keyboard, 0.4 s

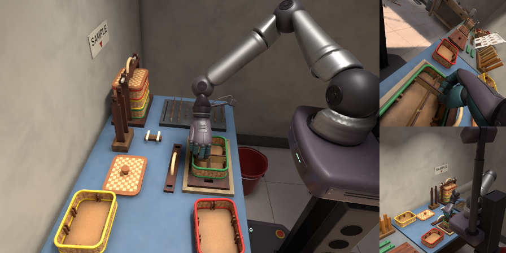R 89 636 623, 1 100 3, 1 3 -100, 0, tips 15 39 124, 21 55 124, 4 54 124, -10 40 66, -21 39 59. Base. Camera 717, 4 63 77, 100 -6 0

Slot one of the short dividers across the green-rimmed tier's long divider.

> f9
